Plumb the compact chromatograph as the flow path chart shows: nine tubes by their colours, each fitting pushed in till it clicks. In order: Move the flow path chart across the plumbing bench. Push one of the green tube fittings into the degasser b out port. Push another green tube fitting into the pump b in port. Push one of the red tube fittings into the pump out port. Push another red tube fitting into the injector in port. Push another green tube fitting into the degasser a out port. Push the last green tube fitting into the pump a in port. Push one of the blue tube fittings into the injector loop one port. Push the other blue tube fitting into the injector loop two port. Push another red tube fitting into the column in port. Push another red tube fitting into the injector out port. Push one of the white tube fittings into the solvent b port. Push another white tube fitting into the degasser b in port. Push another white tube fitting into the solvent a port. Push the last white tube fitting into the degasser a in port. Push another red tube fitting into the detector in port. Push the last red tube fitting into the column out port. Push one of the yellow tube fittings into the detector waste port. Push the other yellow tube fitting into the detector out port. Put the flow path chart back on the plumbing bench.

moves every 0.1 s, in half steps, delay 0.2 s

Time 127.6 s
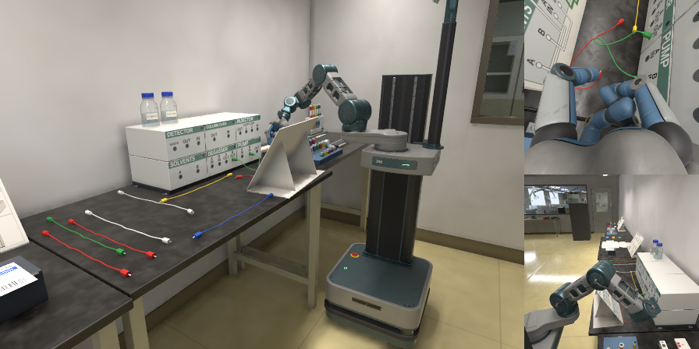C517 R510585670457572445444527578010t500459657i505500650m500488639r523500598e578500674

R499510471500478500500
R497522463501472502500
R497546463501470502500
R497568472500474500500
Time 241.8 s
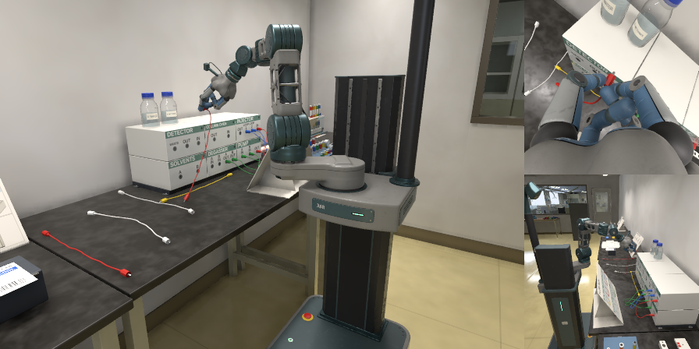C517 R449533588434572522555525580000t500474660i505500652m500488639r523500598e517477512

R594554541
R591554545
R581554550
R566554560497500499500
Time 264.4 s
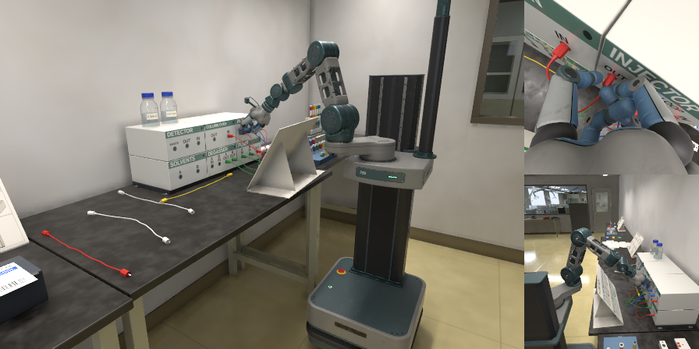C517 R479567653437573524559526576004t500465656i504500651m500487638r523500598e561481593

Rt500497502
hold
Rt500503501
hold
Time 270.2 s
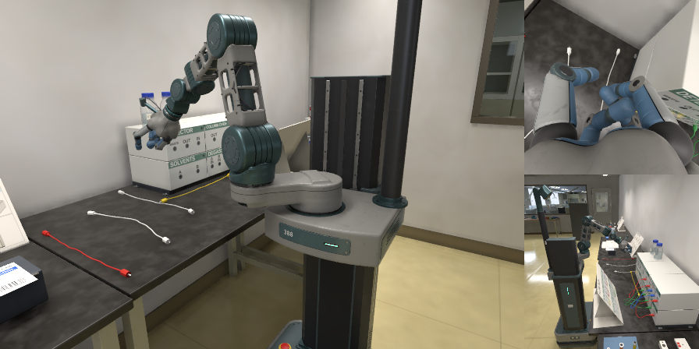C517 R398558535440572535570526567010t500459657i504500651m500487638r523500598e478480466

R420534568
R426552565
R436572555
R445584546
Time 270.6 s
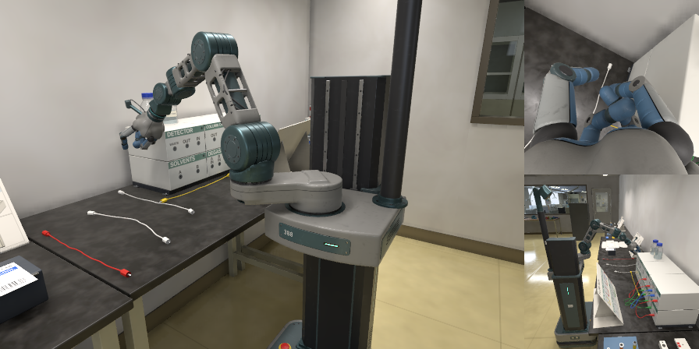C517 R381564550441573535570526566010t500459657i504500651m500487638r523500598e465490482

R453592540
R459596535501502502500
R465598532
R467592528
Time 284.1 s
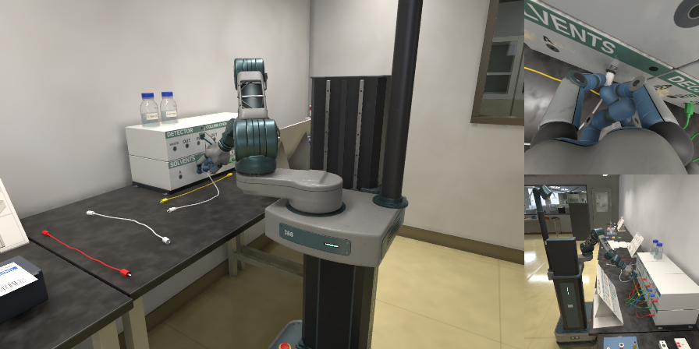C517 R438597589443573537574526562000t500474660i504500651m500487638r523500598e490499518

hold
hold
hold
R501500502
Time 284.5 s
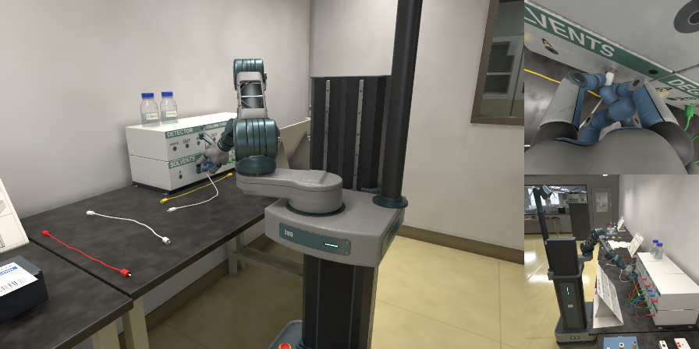C517 R437597589443573538574526562000t500474660i504500651m500487638r523500598e489500518

R505500497500500500500
hold
R505500497500500500500
hold
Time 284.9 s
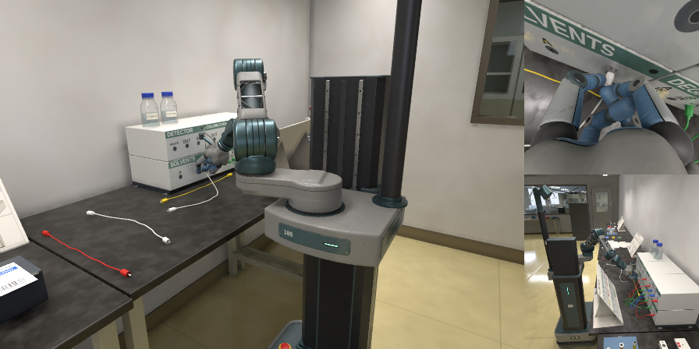C517 R437597589443573538574526562000t500474660i504500652m500487639r523500598e490499517

hold
Rt500489499i488500491
Rt500489496i485500489
hold
Rt500486497
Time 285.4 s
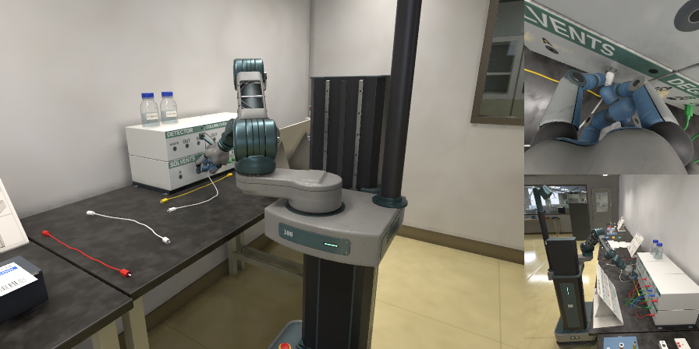C517 R438597589443573538574526562000t500468658i504500651m500487638r523500598e490499517

Rt500490500
Rt500496501
hold
Rt500503501
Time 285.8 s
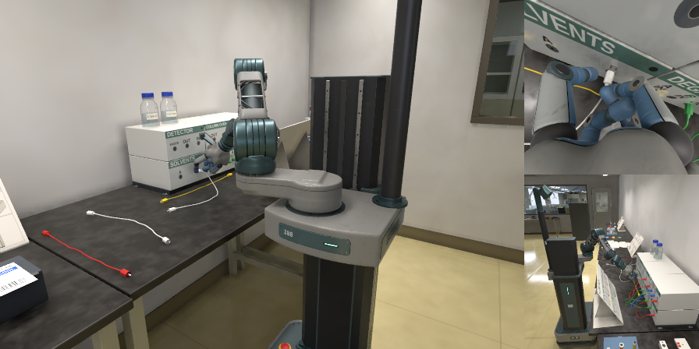C517 R438597589443573538574526562012t500456657i504500651m500487638r523500598e490499517

hold
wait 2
R512484492500496500500
R527468482500490500500
R534464471501480502500
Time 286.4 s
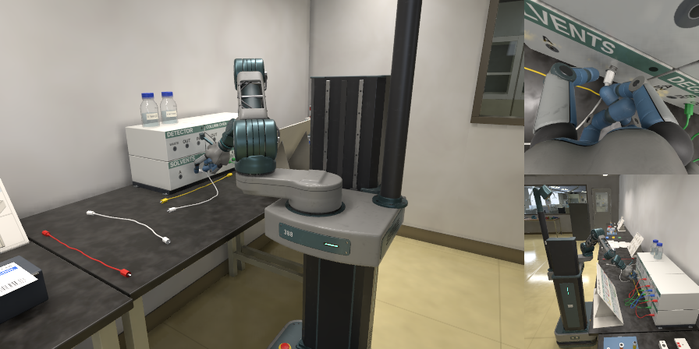C517 R439596588442573537573526563010t500459658i504500651m500487638r523500598e490499517

R532474458501470502500
R525486453500462500500
R515492451500460500500
R504496451498460501500
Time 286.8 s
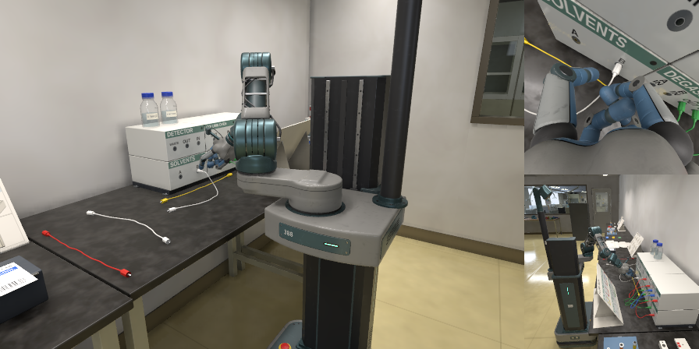C517 R445590580436572526560525576010t500459658i504500651m500487638r523500598e497495515

R495498451498460501500
R483498450498458501500
R477498451498460501500
R472500451500460500500
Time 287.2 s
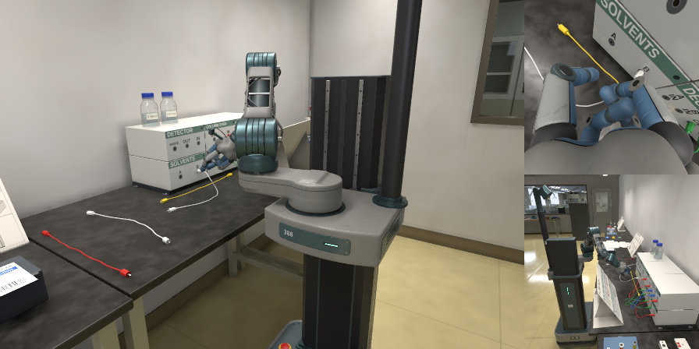C517 R445589571431572510539525588010t500459658i504500651m500487638r523500598e500495517

R467500449500460500500
R465500450498460501500
R464500451498462501500
R464502451500462500500
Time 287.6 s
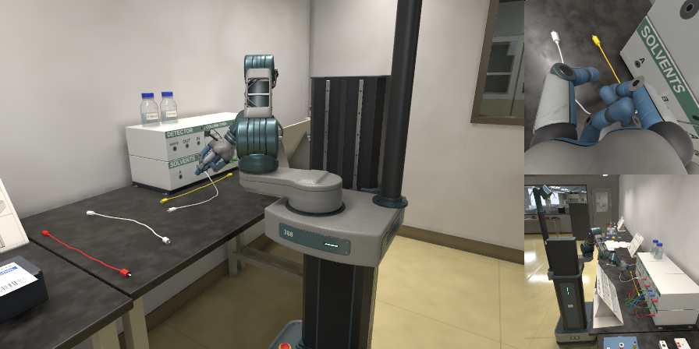C517 R438589558432572487509526596010t500459658i504500651m500487638r523500598e497497520

R462502448500460500500
R463504450498460501500
R465506450498462501500
R467508449500462500500
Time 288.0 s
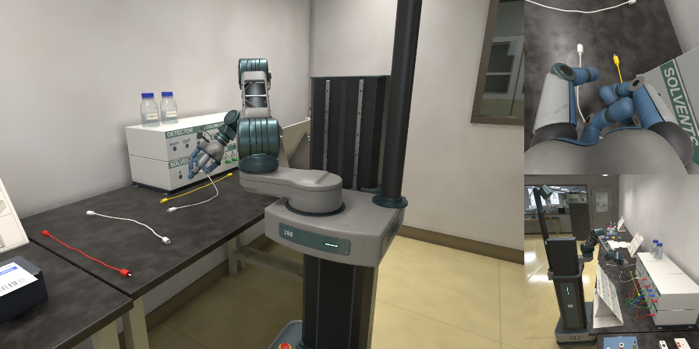C517 R431590547438572468481526595010t500459658i504500651m500487638r523500598e491500523

R468510447500460500500
R471516448498460501500
R474522450498462501500
R477526451500464500500
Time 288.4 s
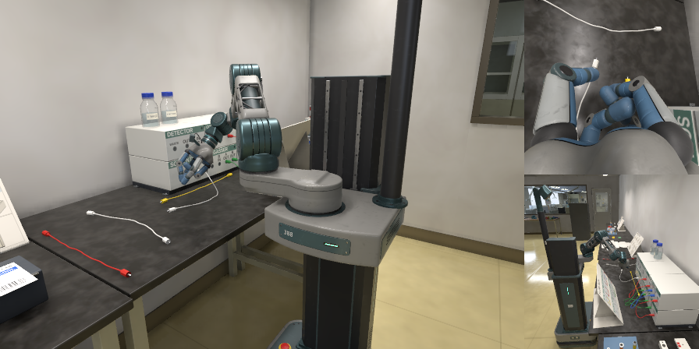C517 R425592536450572452455526585010t500459658i504500651m500487638r523500598e484505525

R481530454501464502500
R487536466500472500500
R493540481500482500500
R497528490
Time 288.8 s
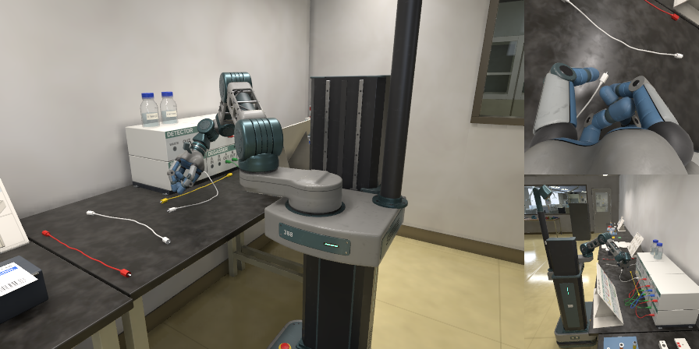C517 R421599526463572441435526572010t500459658i504500651m500487638r523500598e477511527

R498510496
R500500500500500500500
hold
hold
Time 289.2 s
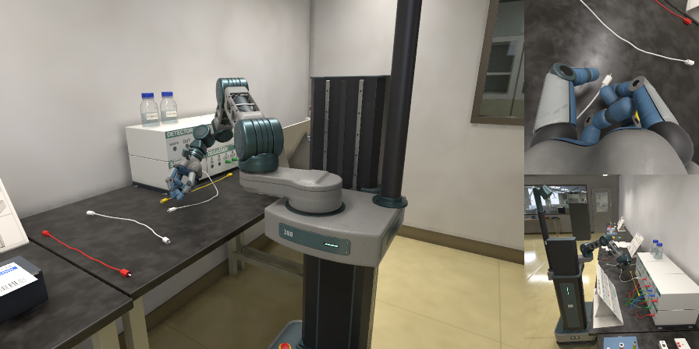C517 R421602525465572439433526569010t500459658i504500651m500487638r523500598e475513528

R492516493
R486534487
R486538487
R492532493
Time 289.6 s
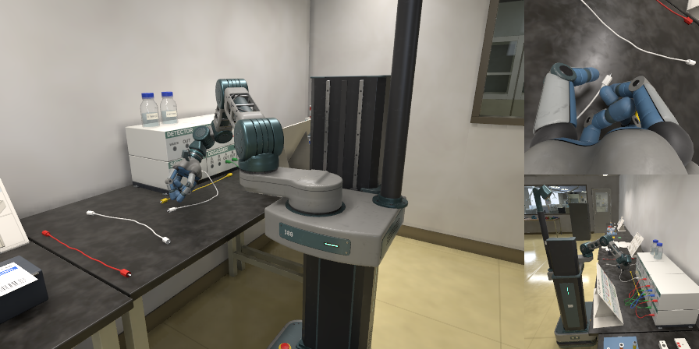C517 R419606524465571439433526569010t500459658i504500651m500487638r523500598e474515528

R496526497
R499522498
R499512498
hold
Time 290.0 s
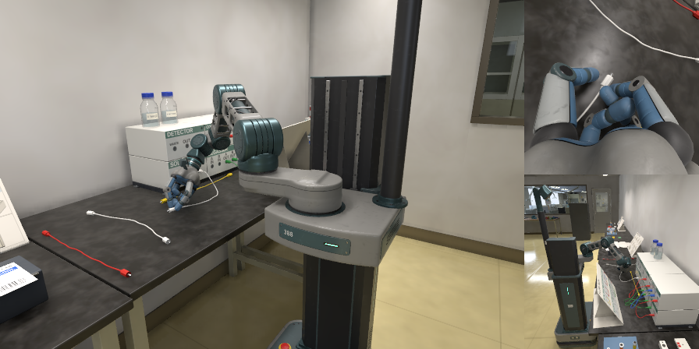C517 R418612523465571439433526569010t500459658i504500651m500487638r523500598e472519528

hold
Rt500509500
Rt500515501
Rt500515501
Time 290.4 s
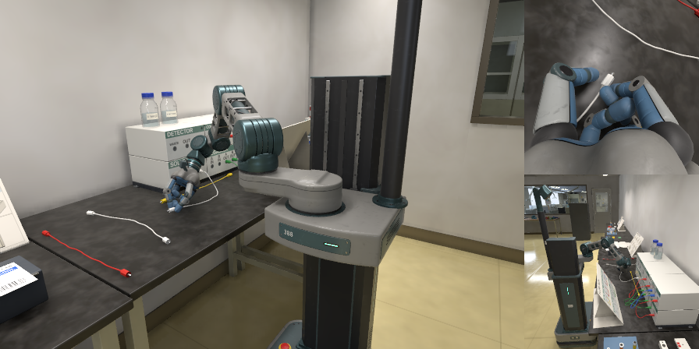C517 R418612523465572439433526569008t500461658i504500651m500487638r523500598e472519528

Rt500513499
Rt500518497
Rt500520495
R498506501502502499500t500522494
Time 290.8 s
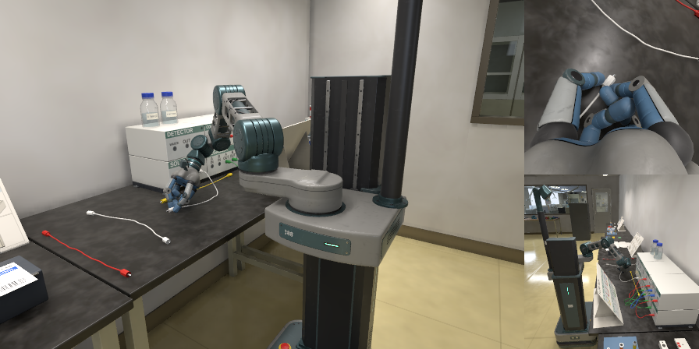C517 R418611522466571439432526569000t500472660i504500651m500487638r523500598e472519528

Rt500526489
Rt500530484
hold
hold
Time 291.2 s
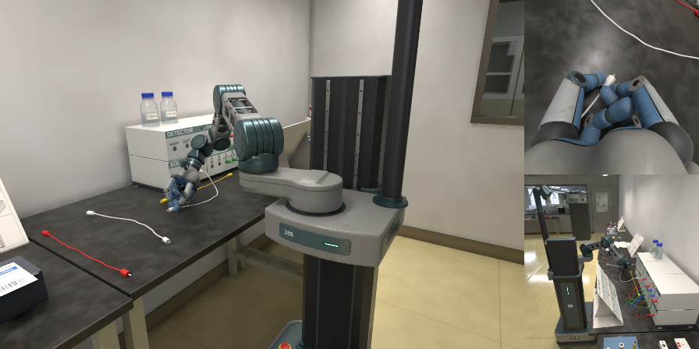C517 R419611522466571439433527569000t500474661i504500652m500487638r523500598e472519528

hold
R500482504501504502500t500529484
R506456511500508500500
R518434527500516500500t500529484
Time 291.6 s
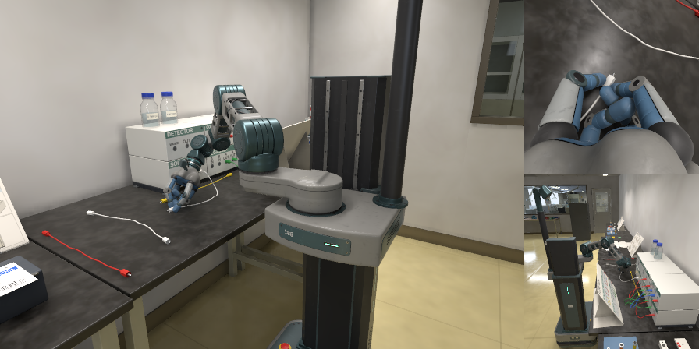C517 R419610523465571439434527570000t500474660i504500652m500487639r523500598e473518528

R529430548500526500500
R539434566500532500500
R543440575500534500500
R548448579500536500500
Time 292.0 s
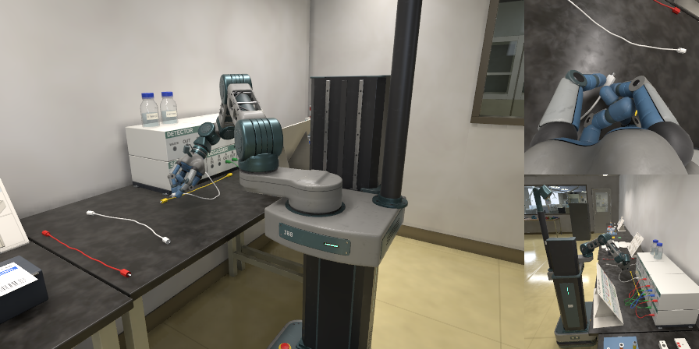C517 R424596532456572446446527580000t500474660i505500652m500487639r523500598e481508527

R550456584500538500500
R551466586501538502500
R554476587501536502500
R555484589500536500500
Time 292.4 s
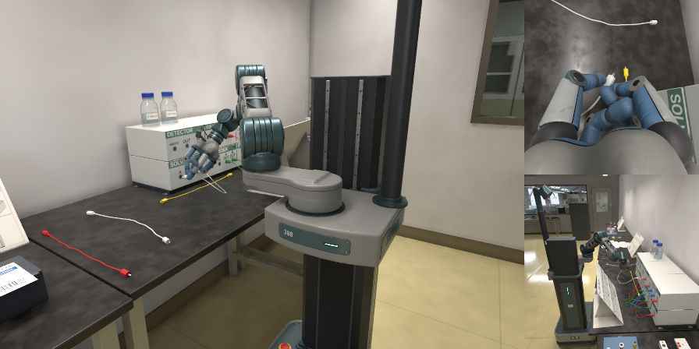C517 R433587550443572460470527592000t500474660i505500652m500487639r523500598e493503529

R556490590500536500500
R557496588500538500500
R556498586501538502500
R556500586501536502500
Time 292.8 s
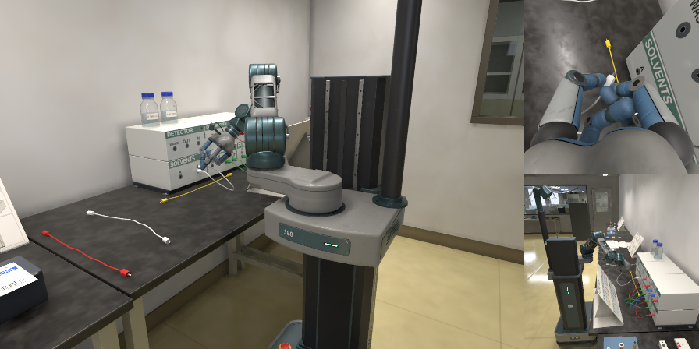C517 R444584569434572477495527596000t500474660i505500652m500487639r523500598e503503533

R555502589502536499500
R552506588502538499500
R550508587500538500500
R547514586500538500500
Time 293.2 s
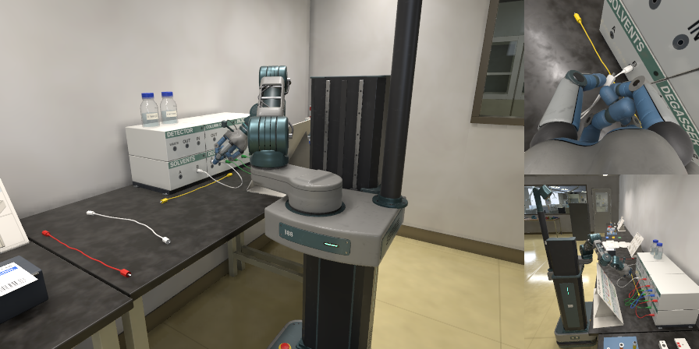C517 R455585589430572495521526594000t500474660i505500652m500487639r523500598e511505537

R541522587502538499500
R526532581502536499500
R513540572502532499500
R495544555502524499500
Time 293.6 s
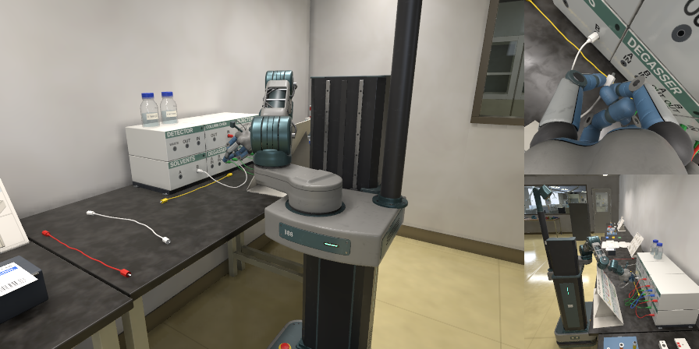C517 R464589607432572513545527585000t500474660i505500652m500487639r523500598e515510542

R482538534502514499500
R483522515
R492508506
R498502501
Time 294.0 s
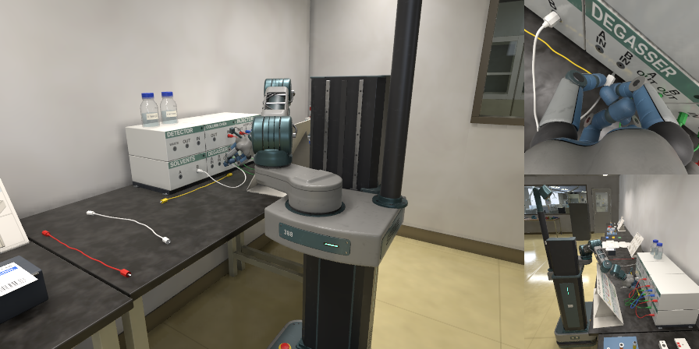C517 R461597616434572521554526580000t500474660i505500652m500487639r523500598e513515545

hold
R499500498
hold
R491498505500506500500
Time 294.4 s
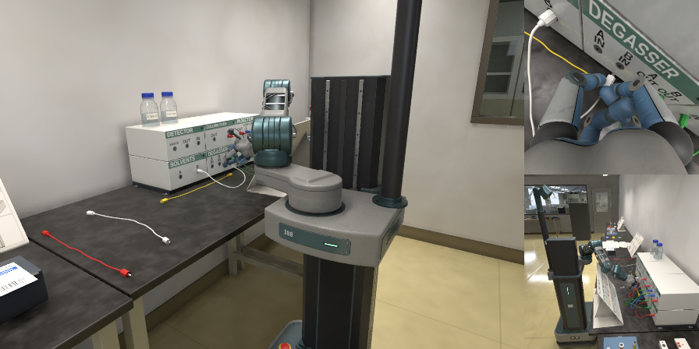C517 R461597616434572521554526580000t500474660i505500652m500487639r523500598e513515545

R481500512499510498500
R479500511
R483500511
R489498510500502500500
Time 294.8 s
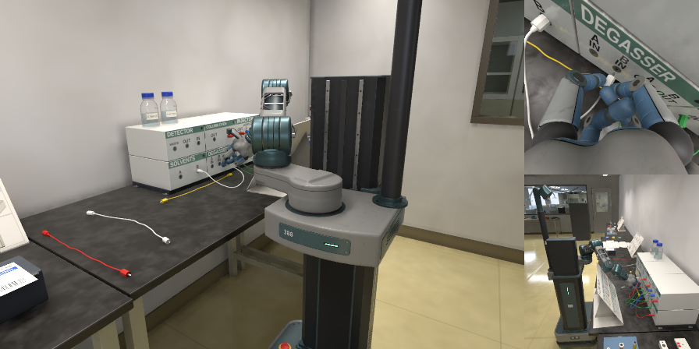C517 R458597618436573524558526577000t500474660i505500652m500487639r523500598e510515545

R490498507
R492496506
hold
hold
